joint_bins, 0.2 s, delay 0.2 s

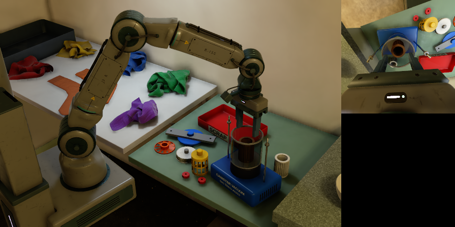R joints 33 25 -9 90 4 65 -39, 465 -350 1012, 0 0 -100, 7 100 0, 58. Torso joints 470. Base. Camera -426 -1059 1792, 54 65 -54, 75 -66 -5

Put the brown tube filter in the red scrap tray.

128 129 128 129 128 126 128 134 128 128 128 128
